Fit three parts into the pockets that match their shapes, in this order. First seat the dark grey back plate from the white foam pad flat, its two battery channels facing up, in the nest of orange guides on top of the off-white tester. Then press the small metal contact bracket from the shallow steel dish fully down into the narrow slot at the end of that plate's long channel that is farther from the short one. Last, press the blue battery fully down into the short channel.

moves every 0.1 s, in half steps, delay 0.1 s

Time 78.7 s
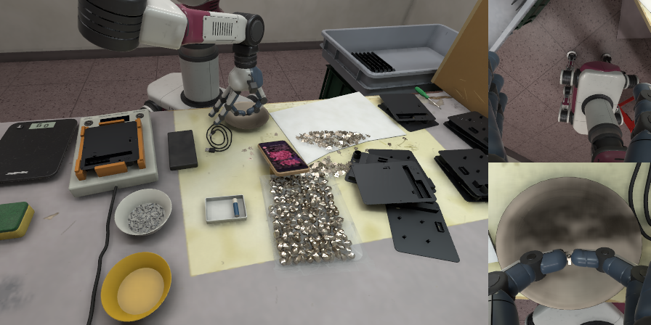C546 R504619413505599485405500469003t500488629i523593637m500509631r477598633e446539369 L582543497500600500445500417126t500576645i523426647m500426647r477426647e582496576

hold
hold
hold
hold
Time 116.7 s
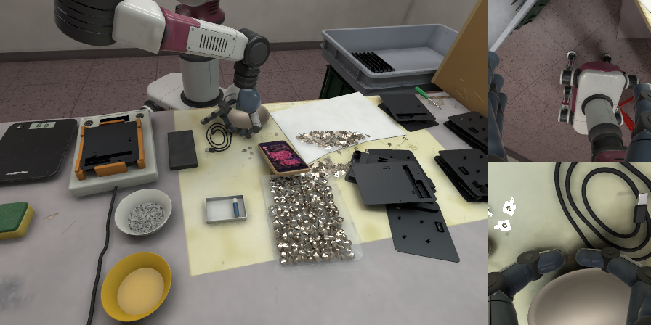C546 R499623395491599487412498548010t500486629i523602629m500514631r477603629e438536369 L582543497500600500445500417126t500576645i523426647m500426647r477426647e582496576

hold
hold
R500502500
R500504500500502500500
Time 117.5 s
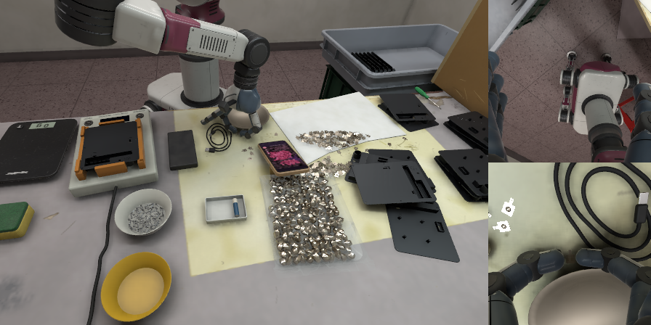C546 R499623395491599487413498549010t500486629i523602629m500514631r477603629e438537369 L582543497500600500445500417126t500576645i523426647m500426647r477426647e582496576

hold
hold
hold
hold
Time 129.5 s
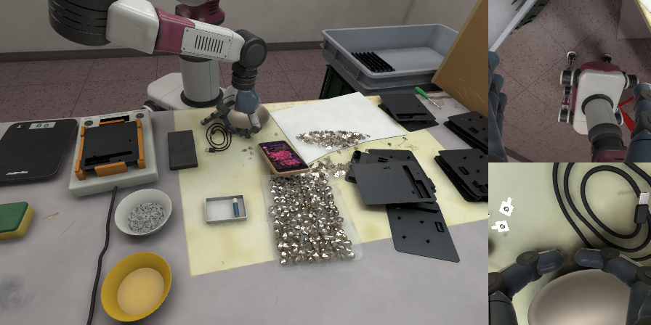C546 R499623395494599490413499549010t500485628i523602629m500513631r477601630e436537369 L582543497500600500445500417126t500576645i523426647m500426647r477426647e582496576

Rr500500498
Rr500501498
Rr500502497
Rr500503496
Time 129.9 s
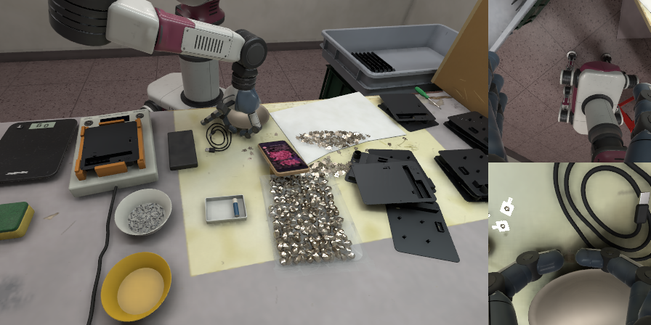C546 R499623395494599490413500549010t500485628i523602629m500513631r477601631e436537369 L582542497500600500445500417126t500576645i523426647m500426647r477426647e582496576

Rr500504495
Rr500505494
Rr500506493
Rr500506492
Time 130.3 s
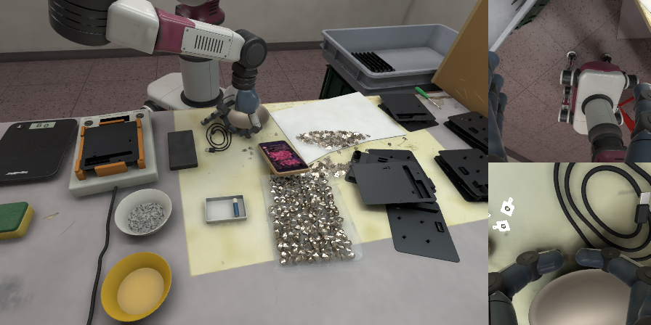C546 R499623395494599490413500549011t500485628i523602629m500514631r477602629e436537369 L582542497500600500445500417126t500576645i523426647m500426647r477426647e582496576

Rr500507491
Rm500500501r500503496
Rm500499500r500501499
Rm500499500r500500501
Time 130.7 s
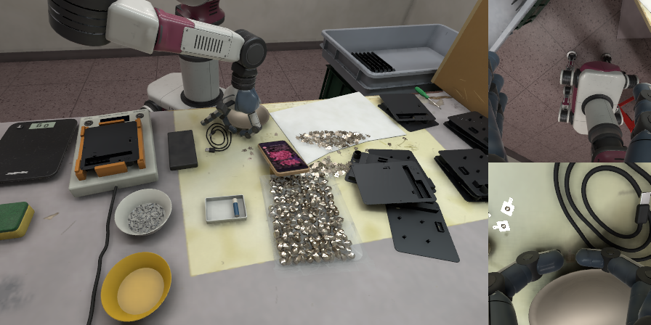C546 R499623395494599489413500549011t500485628i523602629m500514631r477605627e435537369 L582542497500600500445500417126t500576645i523426647m500426647r477426647e582496576

hold
R500502500r500499501
hold
Rm500501500
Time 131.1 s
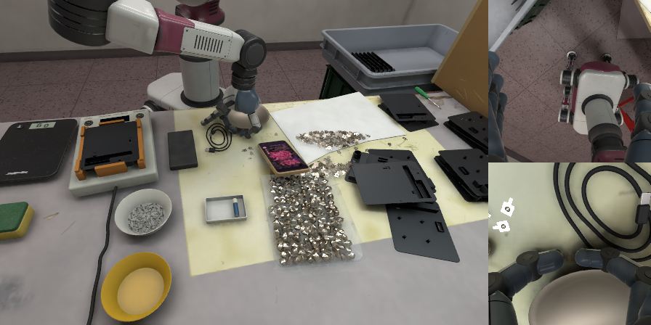C546 R499623395494599489413500549010t500485628i523602629m500513630r477604628e435537369 L582542497500600500445500417126t500576645i523426647m500426647r477426647e582496576

Rr500499500
Rr500499501
Rt500500501
Rm500500501r500498502
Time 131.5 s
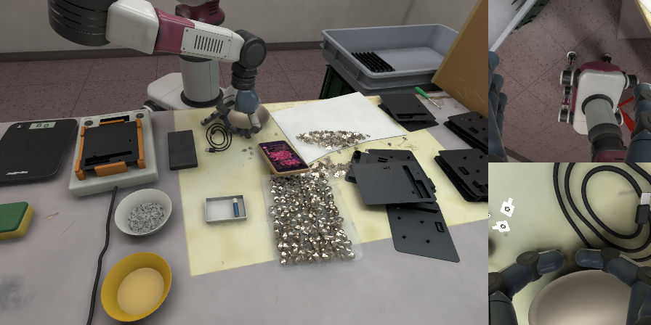C546 R499623395494599489413500549010t500485628i523602629m500513630r477604628e435537369 L582542497500600500445500417126t500576645i523426647m500426647r477426647e582496576

Rr500499501
Rr500498502
Rr500499501
Rr500498501
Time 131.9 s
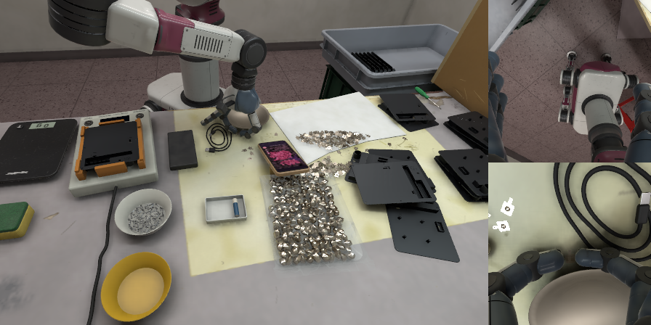C546 R499623395494599489413500549010t500486629i523602629m500513631r477603628e435537369 L582542497500600500445500417126t500576645i523426647m500426647r477426647e582496576

hold
Rr500499500
Rm500501501r500498502
hold
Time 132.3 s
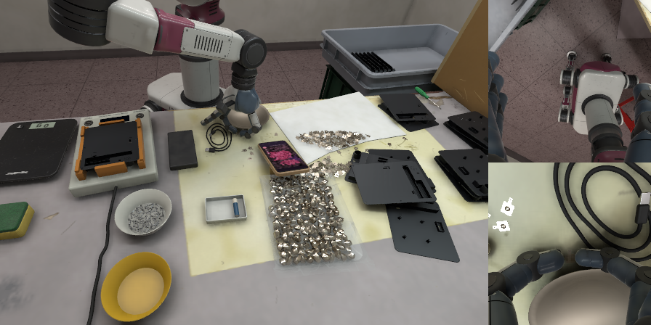C546 R499623395494599489413500549010t500486629i523602629m500513631r477603628e435537369 L582543497500600500445500417126t500576645i523426647m500426647r477426647e582496576

hold
Rt500499501
Rr500499501
hold
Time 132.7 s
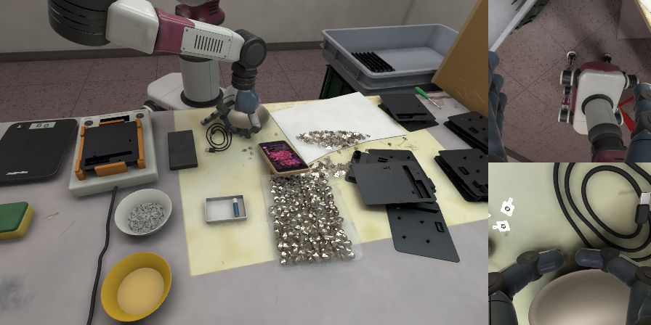C546 R499623395494599489413500549010t500486629i523602629m500513631r477602629e435537369 L582543497500600500445500417126t500576645i523426647m500426647r477426647e582496576

hold
hold
hold
R500502500500500502500
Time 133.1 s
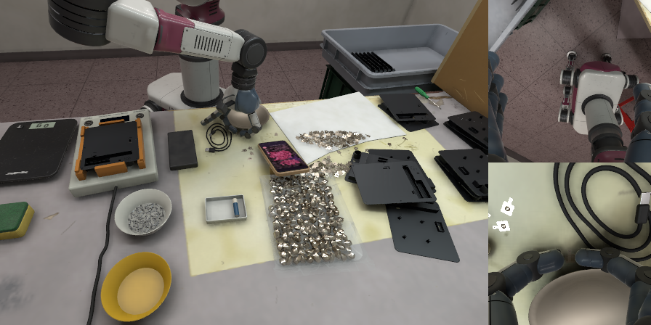C546 R499623395494599489413500549010t500486629i523602629m500513631r477603629e435537369 L582543497500600500445500417126t500576645i523426647m500426647r477426647e582496576

hold
Rm500501500
hold
hold
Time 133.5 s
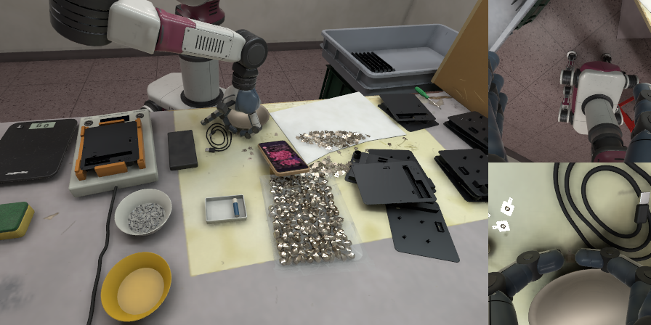C546 R499623395493599489413499549010t500485629i523602629m500513631r477602629e436537369 L582543497500600500445500417126t500576645i523426647m500426647r477426647e582496576

hold
Rm500499500
hold
hold
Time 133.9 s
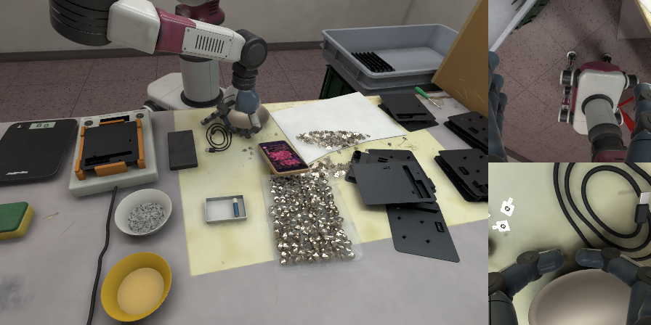C546 R499623395493599489413499549010t500485629i523602629m500513631r477602629e436537369 L582542497500600500445500417126t500576645i523426647m500426647r477426647e582496576

Rr500500499
Rr500500499
Rr500501500
Rr500500501
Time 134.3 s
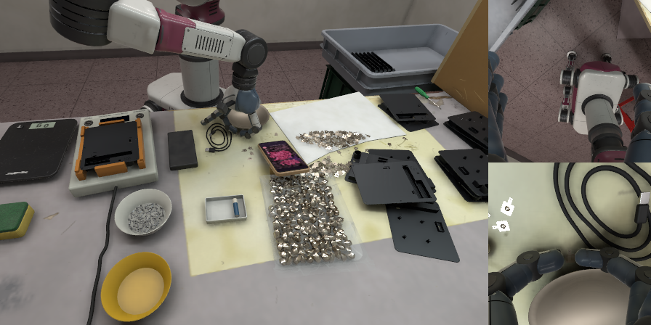C546 R499623395493599489413499549010t500485629i523602629m500513631r477602629e436537369 L582542497500600500445500417126t500576645i523426647m500426647r477426647e582496576

R500502500502500500500r500500501
hold
hold
hold
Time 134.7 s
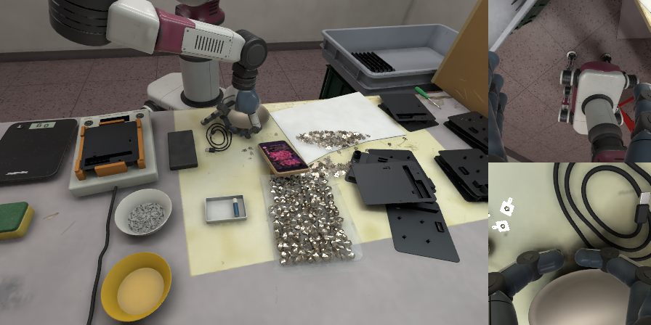C546 R499623395494599490413499549010t500486629i523602629m500513631r477603629e436537369 L582542497500600500445500417126t500576645i523426647m500426647r477426647e582496576

Rt500498501
hold
hold
hold
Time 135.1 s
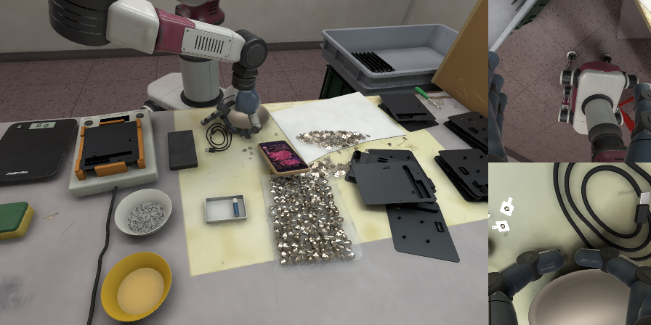C546 R499623395493599490413499549010t500485629i523602629m500513631r477603629e436537369 L582542497500600500445500417126t500576645i523426647m500426647r477426647e582496576

hold
hold
hold
Rt500499501
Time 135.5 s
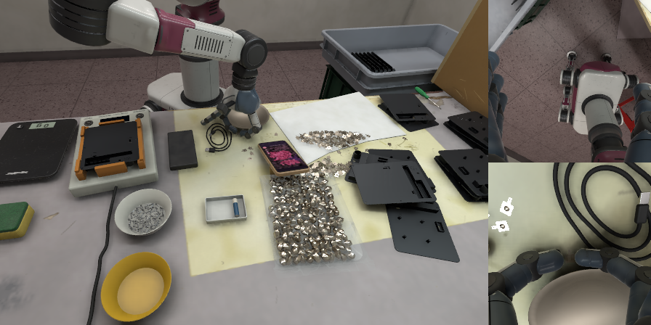C546 R499623395493599490413499549010t500485629i523602629m500513631r477603629e436537369 L582542497500600500445500417126t500576645i523426647m500426647r477426647e582496576

hold
hold
hold
hold
